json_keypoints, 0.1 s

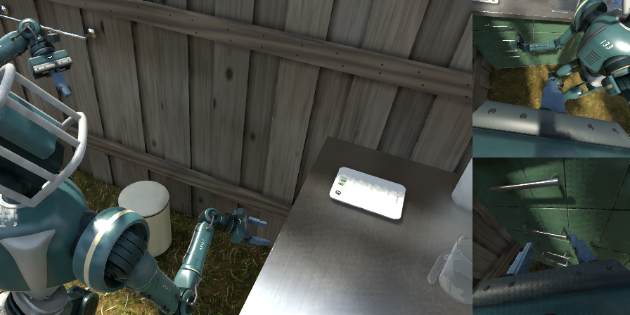R 531 -410 108, 46 -80 -39, -87 -49 0, 70. L 392 217 550, -27 -71 -64, -94 35 1, 0. Camera -350 -649 1169, 72 30 -63, 42 -91 5
{"right": {"points": [476.5, -314.6, 155.4, 570.6, -388.1, 108.5, 492.0, -432.8, 108.1]}, "left": {"points": [425.2, 302.8, 627.5, 382.9, 220.7, 550.3, 401.6, 213.6, 550.2]}}

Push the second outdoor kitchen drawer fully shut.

{"done": true}
